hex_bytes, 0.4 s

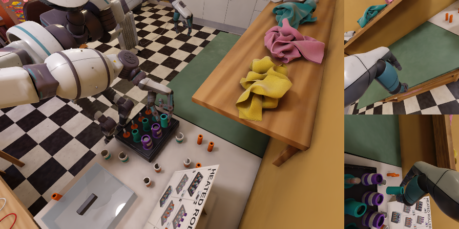R -53 546 429, 11 76 -64, 99 -2 15, 13, tips 22 34 153, 23 79 155, 9 55 79. L 52 482 1038, 0 100 1, -87 0 50, 34, tips 21 -21 153, 21 -95 155, 9 -54 93. Base. Camera 722, -3 78 62, 100 3 0

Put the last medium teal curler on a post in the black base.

B186385FE8B38078B2FFF800800800800800800800800800800800800800800800B7F800800800800800800800800800800800800
